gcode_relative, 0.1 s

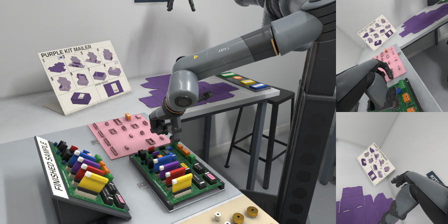R 508 -196 1239, 0 0 -100, 100 0 0, 96, tips 17 -13 122, 29 106 123, 6 107 125, -18 107 121. L 375 484 912, -4 -6 -100, -80 60 0, 14, tips 17 -25 108, 26 -67 109, 6 -44 75, -13 -40 67. Base. Camera 159 1225 1342, 26 -88 -41, -96 -28 0

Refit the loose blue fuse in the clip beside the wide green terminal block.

T2 G91 G1 X0.4 Y-1.0 Z-1.8 A0.0 B0.0 C0.0 S13.9
